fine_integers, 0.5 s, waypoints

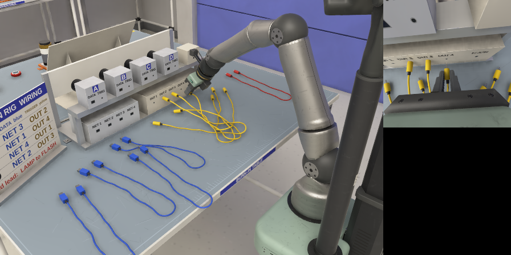R 663 -99 62, 61 1 -79, 1 -100 -1, 13. Base. Camera -270 861 752, 58 -60 -54, -73 -68 -2
66274,-9873,6167,-29626,-102,-10121,1253,0,0,0

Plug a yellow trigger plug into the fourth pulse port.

67526,-9859,6162,-29628,-56,-10339,0,0,4,0
